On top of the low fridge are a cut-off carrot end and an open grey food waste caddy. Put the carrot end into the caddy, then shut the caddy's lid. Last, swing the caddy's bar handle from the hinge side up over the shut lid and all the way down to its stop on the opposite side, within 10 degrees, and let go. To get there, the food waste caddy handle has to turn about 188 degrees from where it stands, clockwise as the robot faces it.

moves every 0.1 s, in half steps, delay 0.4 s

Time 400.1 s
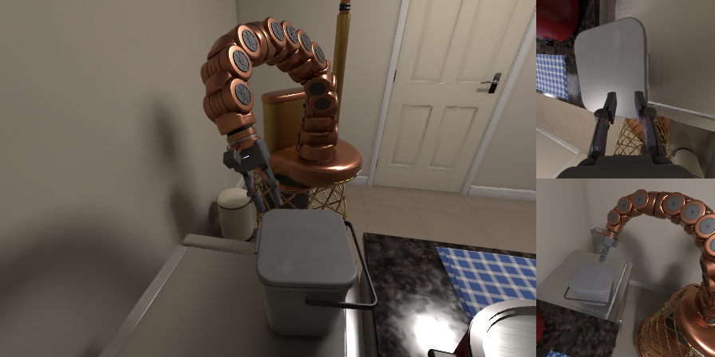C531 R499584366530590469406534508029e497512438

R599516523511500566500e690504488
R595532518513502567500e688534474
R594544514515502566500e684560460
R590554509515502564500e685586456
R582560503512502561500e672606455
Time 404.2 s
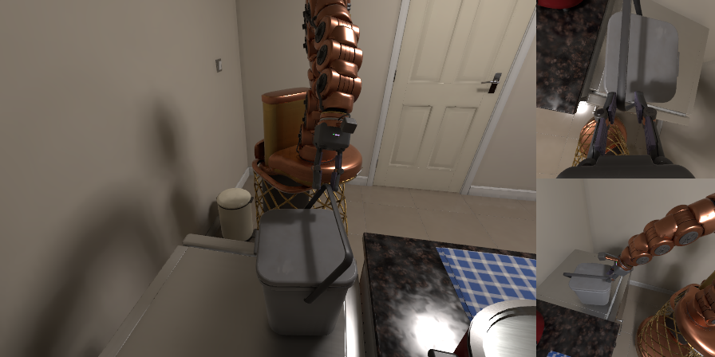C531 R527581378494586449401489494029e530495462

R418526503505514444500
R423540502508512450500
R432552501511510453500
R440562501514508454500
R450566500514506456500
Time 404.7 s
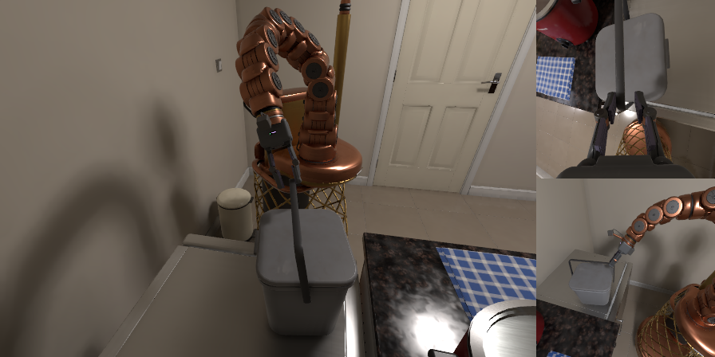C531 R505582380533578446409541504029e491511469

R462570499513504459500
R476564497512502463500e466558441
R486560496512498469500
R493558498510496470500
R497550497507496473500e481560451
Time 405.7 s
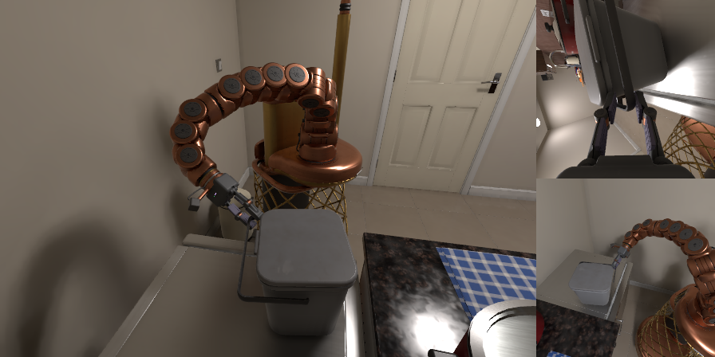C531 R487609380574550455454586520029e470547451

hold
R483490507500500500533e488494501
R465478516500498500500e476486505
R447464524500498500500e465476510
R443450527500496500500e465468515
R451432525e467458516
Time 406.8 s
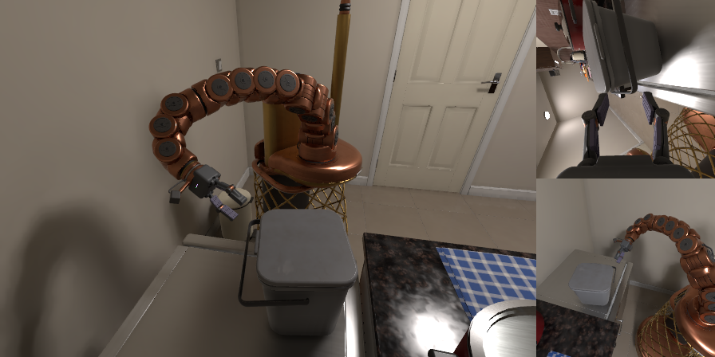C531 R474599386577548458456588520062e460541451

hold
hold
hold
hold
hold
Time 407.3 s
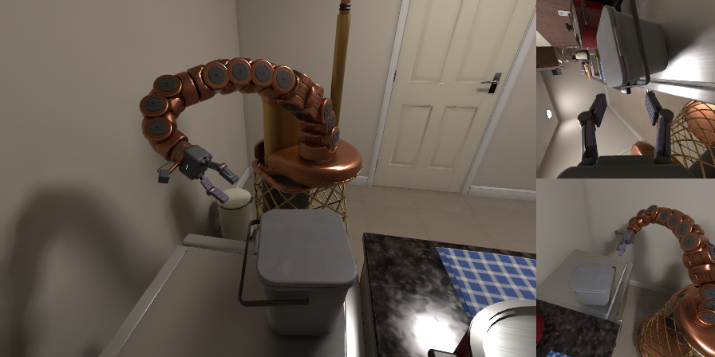C531 R472590387578548459456588519062e459536453

hold
hold
hold
hold
hold
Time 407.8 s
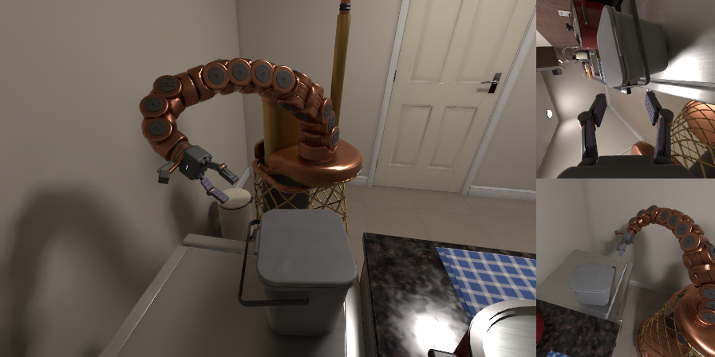C531 R472590387578547459457588519062e458536453

hold
hold
hold
hold
hold
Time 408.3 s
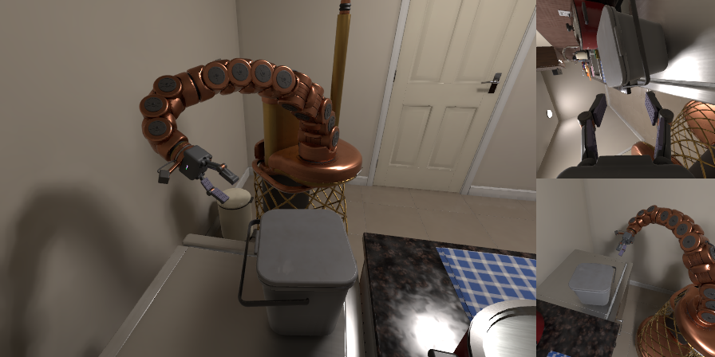C531 R472590387578547459457588519062e458536453

done
